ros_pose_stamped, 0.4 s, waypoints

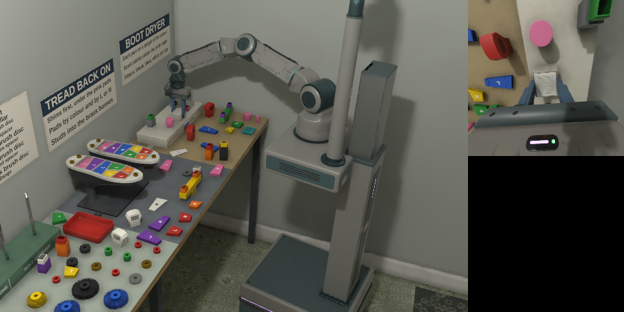R 743 -39 90, 0 1 -100, 98 17 0, 41. Base. Camera -549 1709 1174, 42 -74 -52, -86 -51 3
pose: {position: {x: 0.7428, y: -0.0390, z: 0.0901}, orientation: {x: -0.642, y: -0.766, z: -0.005, w: 0.005}}
gripper: {position: 0.0410}
base: {forward: 0.0000, left: 0.0000, turn_left: 0.000}

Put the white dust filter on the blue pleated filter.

pose: {position: {x: 0.7430, y: -0.0389, z: 0.0794}, orientation: {x: -0.642, y: -0.766, z: -0.005, w: 0.005}}
gripper: {position: 0.0360}
